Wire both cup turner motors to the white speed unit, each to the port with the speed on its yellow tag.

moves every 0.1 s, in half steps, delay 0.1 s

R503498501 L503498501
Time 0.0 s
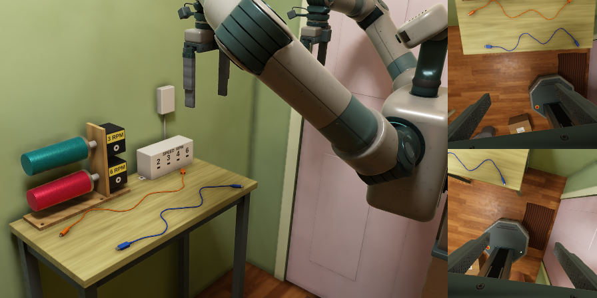C522 R575580593500600500556500583128e636530650 L494575512500600500556500583128e516523431

B504500500
B515500500
R500500500 B528500500
B539500500
B544500499
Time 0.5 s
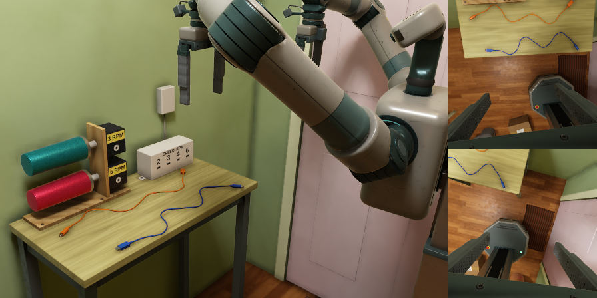C522 R567580598500600500556500583128e627530656 L487575517500600500556500583128e507523437

B543500499
L507496495 B535500499
B522500500
hold
hold
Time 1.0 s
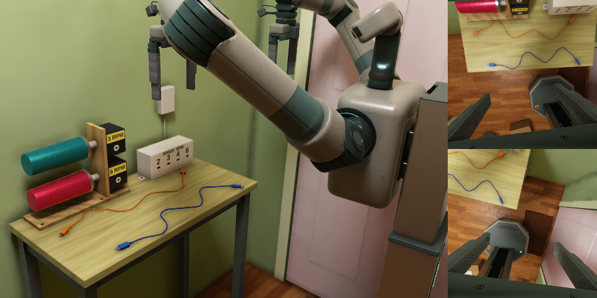C522 R553580608500600500556500583128e615529664 L473575526501600500556500583128e495523444

hold
hold
hold
hold
hold
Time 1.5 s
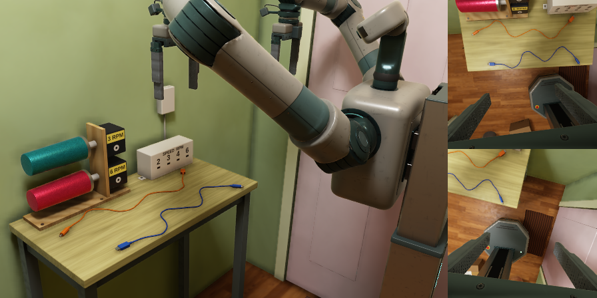C522 R554580607500600500556500583128e615530664 L473575526501600500556500583128e495523445

hold
hold
hold
hold
hold
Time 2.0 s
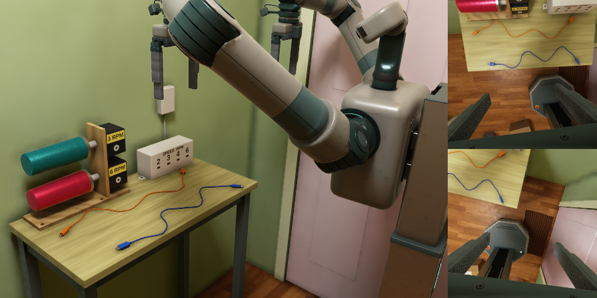C522 R554580607500600500556500583128e615530664 L474575526500600500556500583128e495523445

hold
L485516496501490502500
L464538490502478503491
L435566484505464507500e471542486
L416586480504454509488e462560483
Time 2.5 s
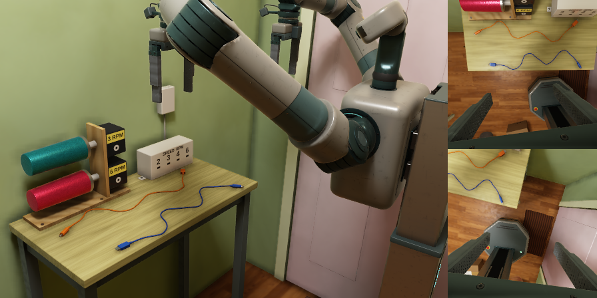C522 R555580607500600500556500583128e615530664 L469580525499600501548500588119e493526443

L403598479504448509500e463562484
L402602477502446511491e462564487
L402602477503446512500e458570492
L402602477502444513491e458574495
L403604479502444513500e461568503
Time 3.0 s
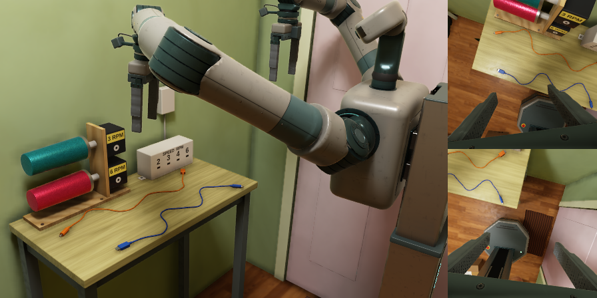C522 R554580607500600500556500583128e615529664 L449600520492600501513500599092e485539440

L402604480501444512491e461570510
L403604479499444513500e462564516
L403606479499444513491e465558524
L406606480497446514500e466558528
L406608480496446512491e464562537
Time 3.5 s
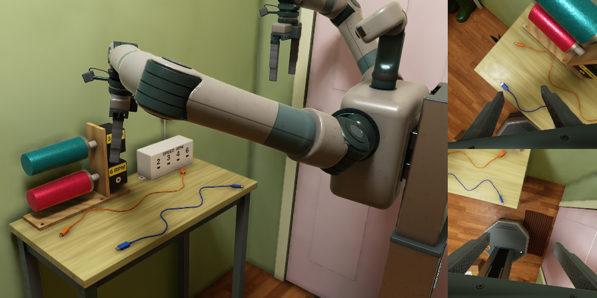C522 R554580607500600500556500583128e615530664 L429622516485599496473500596074e478552443

L409608480495446513500
L409610480495444513500
L412612481493444512500
L415612483493444512500
L421616484492446510500e467574576
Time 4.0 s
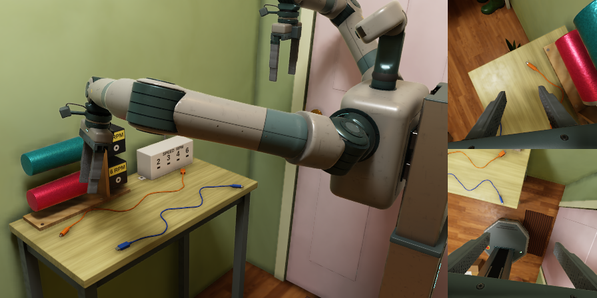C522 R554580607500600500556500583128e615529664 L410645512482597485439501579065e471563453

L428614486492448510497e469582579
L443604488494454509500e475576573
L460588491496462508500e481564564
L478560496497474507500e488542547
L490538500498484504500
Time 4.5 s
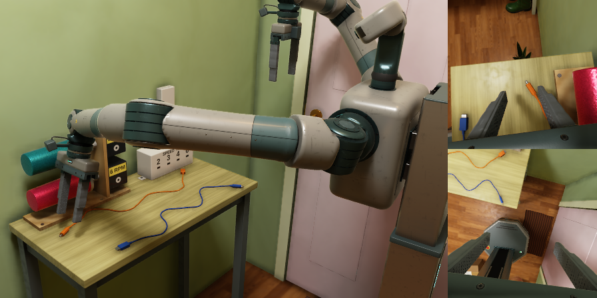C522 R554580607500600500556500583128e615530664 L399665509483595475418501557062e467576466

hold
hold
hold
L503498501
hold
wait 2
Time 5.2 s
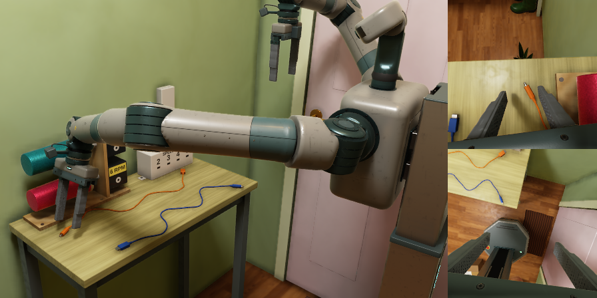C522 R554580607500600500556500583128e615529664 L398668509484595474416500554062e466578468

hold
L504496499
L506494501
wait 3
L502508499
L502522499
L502536499
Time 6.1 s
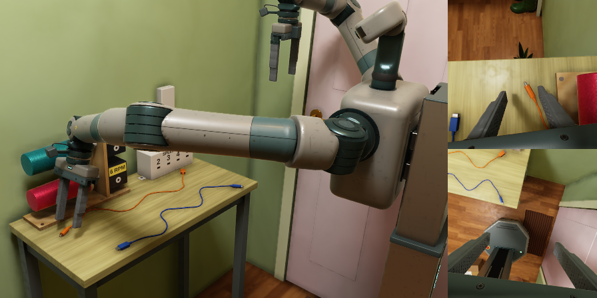C522 R554580607500600500556500583128e615529664 L399668509484595474416500554062e466579468

L502540499
L502536499
L502528499
L503516501
L503508501
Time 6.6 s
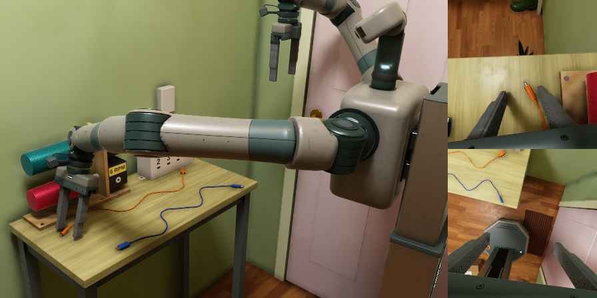C522 R554580607500600500556500583128e615529664 L398675509484595474416500554062e466583469

hold
hold
hold
L503498501498500501460
L503498501498500501460
L503498501500500500460
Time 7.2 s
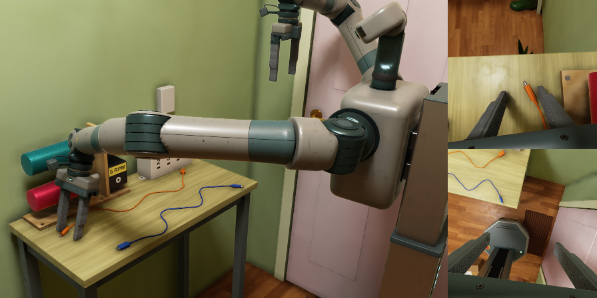C522 R554580607500600500556500583128e615529664 L398676509483595474416500554039e466583469

L503498498500500500476
hold
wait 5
L502500499
hold
hold
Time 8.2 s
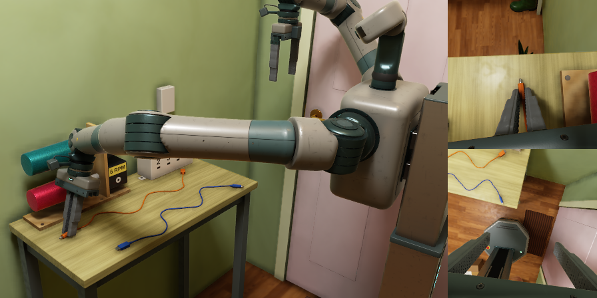C522 R554580607500600500556500583128e615529664 L398676509483595473416500554012e466583469

L504474499500502500500
L508448504500508500500e504470492
L516422516500528500500e506450481
L528412530500548500500
L539418543500564500500
L547430555500570500500
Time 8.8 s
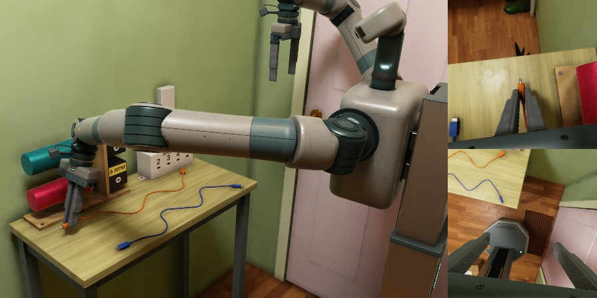C522 R554580607500600500556500583128e615529664 L401665512479595477426500567012e467574463

L554448565500572500500
L559462571500572500500e507474485
L561474575500574500500
L563484578499574498500
L563490578500574500500
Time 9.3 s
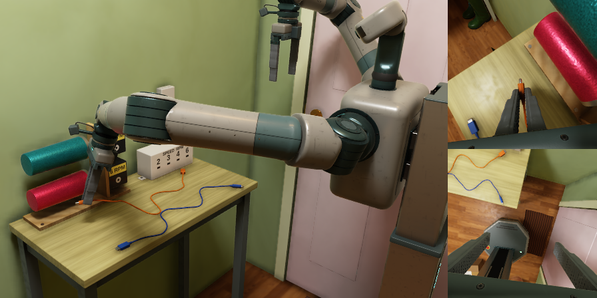C522 R554580607500600500556500583128e615530664 L411657525470595490468500595012e469569459

L564496580500572500500
L563502581502572499500e498500508
L561504582502574499500e497500517
L558506584502574499500
L555510584500574500500
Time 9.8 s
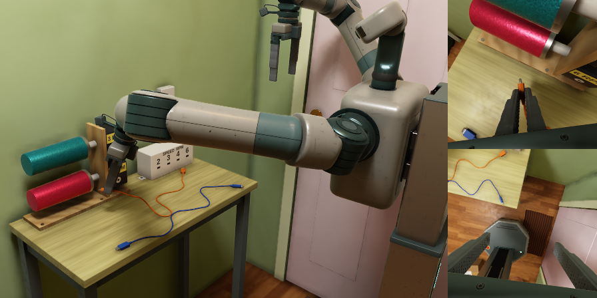C522 R554580607500600500556500583128e615529664 L423657542469595506518500598012e469569460

L547514587500572500500
L539520585500568500500
L521524577502550499500
L508526565502532499500
L497520546e494512545
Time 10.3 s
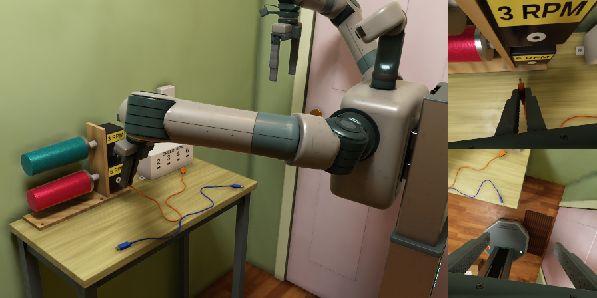C522 R554580607500600500556500583128e615529664 L430661558475595518559500581012e467573467

L495514528
L495506513501502502500
hold
hold
L502498499
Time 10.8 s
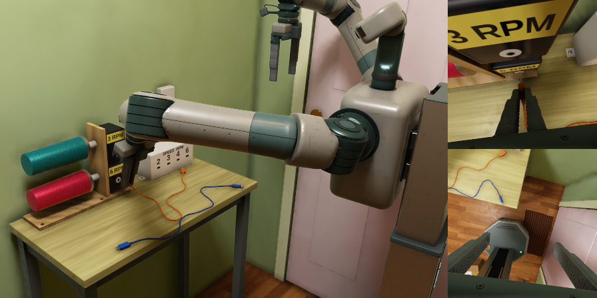C522 R554580607500600500556500583128e615529664 L429663563476595520563500578012e466573471

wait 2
L498496504
L491496508
L489498512
L489498512
L490498510
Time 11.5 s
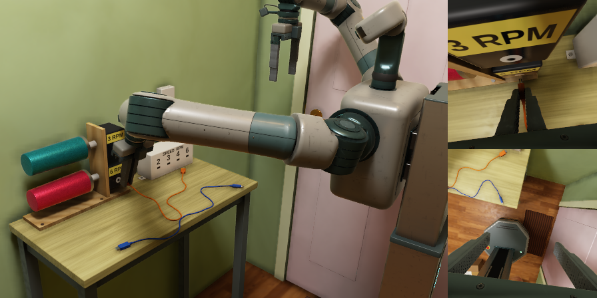C522 R554580607500600500556500583128e615530664 L427663565476595520563500578012e466574473

L491498508
L491498508499500503500
L490498510
L490496510502500503500
hold
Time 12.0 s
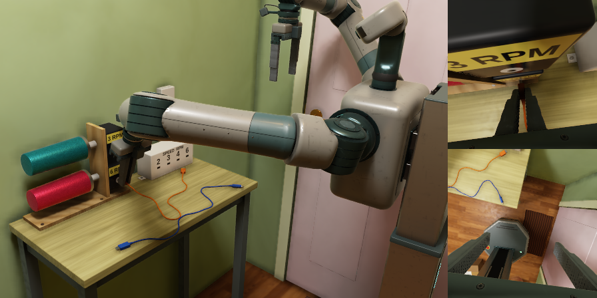C522 R555580607500600500556500583128e615530664 L426663566475595519563500578012e466574475

hold
hold
L488498511503500505500
L481498515505500507500
L476498521506500508500
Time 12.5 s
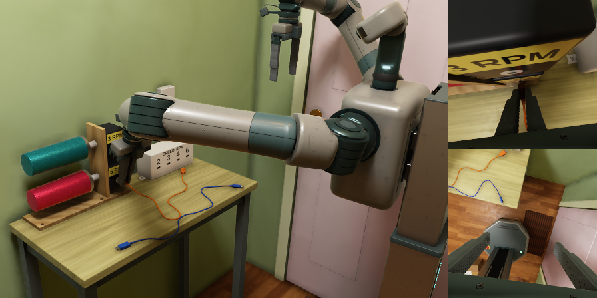C522 R555580607500600500556500583128e615530664 L425663566475595520563500578012e466574475

L471496525508500509500
hold
hold
L476496519
hold
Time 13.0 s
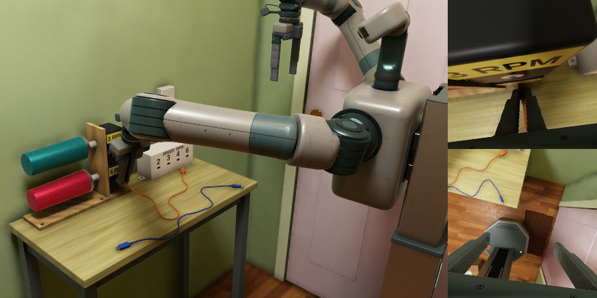C522 R555580607500600500556500583128e615530664 L425663567475595520563500577012e466575476

hold
L493496507502500503500
L505496497500500500500
L507496495
L508496497500500500500
hold
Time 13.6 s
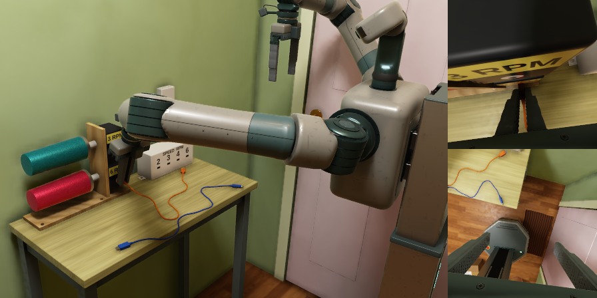C522 R554580608500600500556500583128e615530664 L425663567475595520563500577012e466575475

L506496498
hold
hold
L506496498499500498515
hold
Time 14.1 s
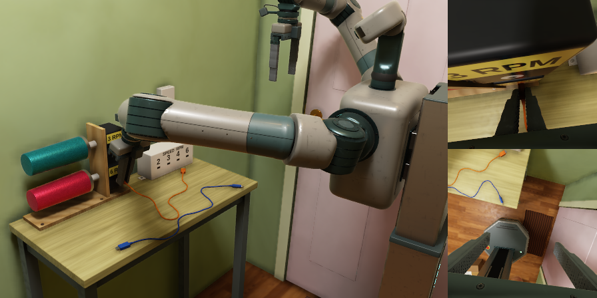C522 R554580607500600500556500583128e615529664 L425663567475595520563500578025e466575475

hold
hold
L509492496
L524476489e504480488
L549458491500504500500
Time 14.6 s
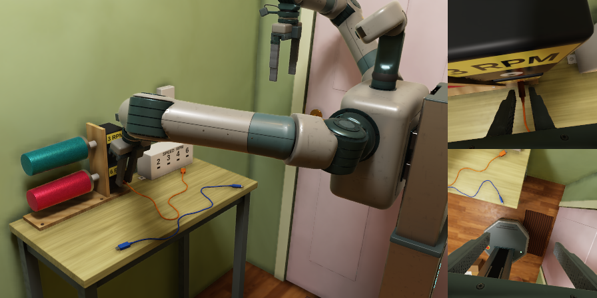C522 R554580607500600500556500583128e615530664 L426662566476595520563500578027e466574474

L577442503500512500500
L596442527499520498500
L601450552499528498500
L598464576498532497500e503476558
L594478591496536498500e504482580
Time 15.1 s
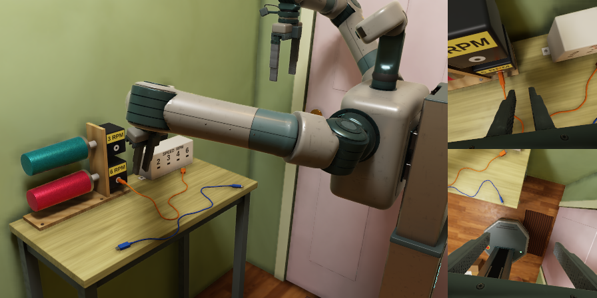C522 R554580607500600500556500583128e615530664 L443652572479595522573500568027e467567475

L587486603496536498500e506488593
L583492608496538498500e507502602
L580498610498538497500e510508603
L577504609498538497500e513514607
L574512612498536497500e517520610
